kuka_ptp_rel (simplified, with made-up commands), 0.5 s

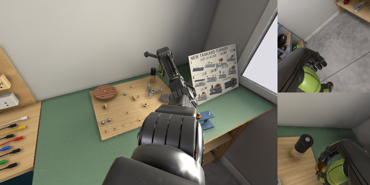R joints -12 60 59 58 19 -74 34, 167 -862 100, 0 -1 -100, -4 -100 1, 20, tips 15 28 124, 24 63 125, 6 63 125, -10 42 57, -22 41 51. L joints -47 58 93 132 68 -109 41, 222 532 285, 1 1 -100, -71 -71 -1, 41, tips 15 -19 124, 21 -75 125, 4 -75 125, -13 -75 121, -28 -76 109. Torso joints 466. Base. Head -70 40. Camera 48 -81 595, 26 -72 -64, -94 -34 0

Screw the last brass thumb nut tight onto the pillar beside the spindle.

R: PTP_REL {A1 -1.89, A2 6.85, A3 5.56, A4 2.52, A5 1.81, A6 -9.52, A7 -2.20}
R: GRIP(5.4)
L: PTP_REL {A1 -0.03, A2 -0.16, A3 -0.14, A4 0.06, A5 -0.10, A6 0.16, A7 -0.03}
L: GRIP(40.4)
SET_torso({t1 1.0})
